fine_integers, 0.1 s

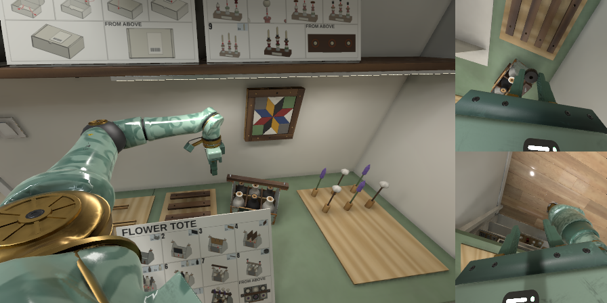R 312 -454 1040, 1 -3 -100, -100 8 -1, 48. L 439 433 1043, 1 0 -100, 54 84 0, 26. Base. Head 42 34. Camera 109 59 1465, 62 56 -56, 67 -74 0
31230,-45367,104046,21202,-23014,368,4831,43857,43265,104276,8787,30069,14,2571,0,0,0,7344,5937

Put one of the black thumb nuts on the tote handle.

31221,-45363,104081,21209,-23020,366,4884,47677,41015,105434,9312,29914,11,1594,-4,-2,-2,7341,5937
